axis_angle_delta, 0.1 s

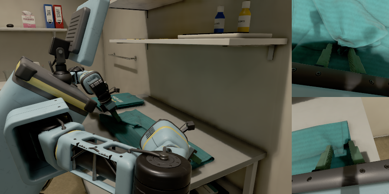R 550 -303 806, 74 1 -67, 1 -100 0, 40. L 443 189 819, 44 0 -90, 0 -100 0, 39. Base. Camera 55 -799 1236, 48 83 -27, 86 -50 0

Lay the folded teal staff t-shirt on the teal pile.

right position: -1.1 -0.1 0.6; rotation: 0.01 1.00 -0.01 2.1
left position: -0.7 0.0 0.1; rotation: 0.00 1.00 0.00 2.1
base: 0.0 0.0 0.0
